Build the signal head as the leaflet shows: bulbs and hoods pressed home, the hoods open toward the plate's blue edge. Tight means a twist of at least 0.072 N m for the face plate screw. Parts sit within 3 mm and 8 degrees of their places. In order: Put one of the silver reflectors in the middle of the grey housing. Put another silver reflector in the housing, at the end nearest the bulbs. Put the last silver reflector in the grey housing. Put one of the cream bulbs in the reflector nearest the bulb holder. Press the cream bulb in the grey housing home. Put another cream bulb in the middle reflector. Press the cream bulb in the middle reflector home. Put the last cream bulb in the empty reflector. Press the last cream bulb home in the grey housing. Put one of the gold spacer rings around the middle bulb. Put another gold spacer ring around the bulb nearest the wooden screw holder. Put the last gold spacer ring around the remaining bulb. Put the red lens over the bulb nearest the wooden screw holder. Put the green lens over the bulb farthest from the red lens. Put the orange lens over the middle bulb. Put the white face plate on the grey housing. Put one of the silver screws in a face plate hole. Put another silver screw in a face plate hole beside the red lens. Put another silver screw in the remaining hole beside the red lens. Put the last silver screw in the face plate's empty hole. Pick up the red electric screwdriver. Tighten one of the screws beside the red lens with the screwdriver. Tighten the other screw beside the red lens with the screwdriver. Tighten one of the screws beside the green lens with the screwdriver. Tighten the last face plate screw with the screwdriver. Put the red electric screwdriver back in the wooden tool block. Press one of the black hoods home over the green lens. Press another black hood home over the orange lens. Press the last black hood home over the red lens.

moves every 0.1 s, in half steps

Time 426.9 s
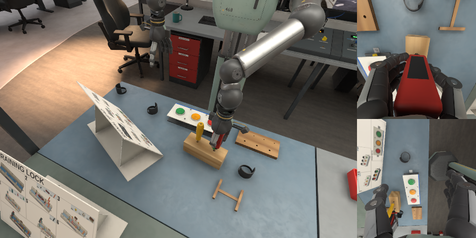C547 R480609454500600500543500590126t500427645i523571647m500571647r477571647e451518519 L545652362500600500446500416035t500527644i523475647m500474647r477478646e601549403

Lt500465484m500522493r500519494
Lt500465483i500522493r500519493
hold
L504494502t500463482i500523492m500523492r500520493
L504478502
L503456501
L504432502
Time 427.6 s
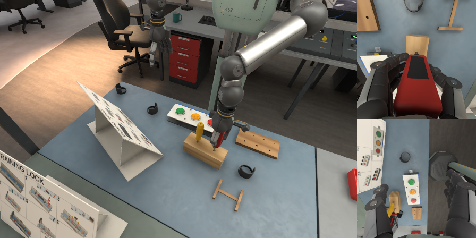C547 R479609454500600500543500590126t500427645i523571647m500571647r477571647e451518519 L545649362500600500446500416035t500527644i523476647m500474647r477478646e602547403

L504410502
L503396505
L501394509500498500500
L500406522
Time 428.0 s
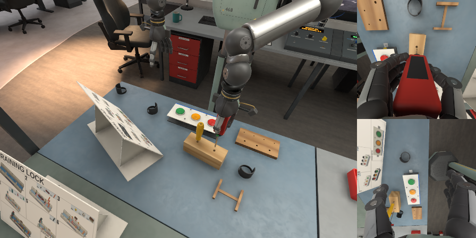C547 R480609454500600500543500590126t500427645i523571647m500571647r477571647e451518519 L544627363500600500446500416035t500527644i523476647m500474647r477478646e605534403

L495424537500496500500e503446512
L492452558500494500500e503452512
L484472576500494500500e503470508
L481498593500494500500e501492502
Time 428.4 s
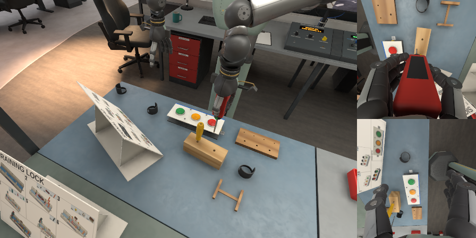C547 R480609454500600500543500590126t500427645i523571647m500571647r477571647e451519519 L542616372500600499449499414035t500527644i523476647m500474647r477478646e608524405

L479518601500494500500
L477534605502492499500
L478540599503492501500
L482546583501494502500
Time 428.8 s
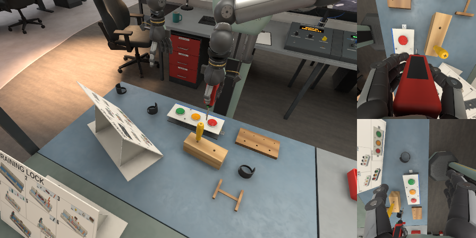C547 R480609454500600500543500590126t500427645i523571647m500571647r477571647e451519519 L536623397500600500454500411035t500527644i523476647m500474647r477478646e606527404

L488546562
L495542537500498500500
L500534514
L502518503
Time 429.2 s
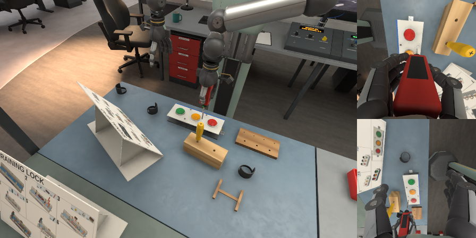C547 R480609454500600500543500590126t500427645i523571647m500571647r477571647e451518519 L534633406500600499456500410035t500527644i523476647m500474647r477478646e602534404

hold
hold
hold
L503496501
hold
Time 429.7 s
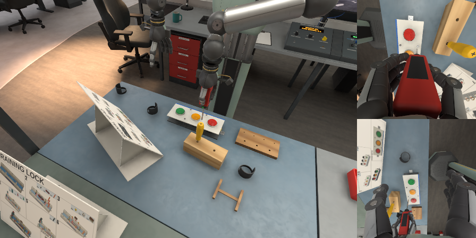C547 R480609454500600500543500590126t500427645i523571647m500571647r477571647e451518519 L534634405500600500456500410035t500527644i523476647m500474647r477478646e602534404

hold
hold
hold
L504506495503500501500
L507514489
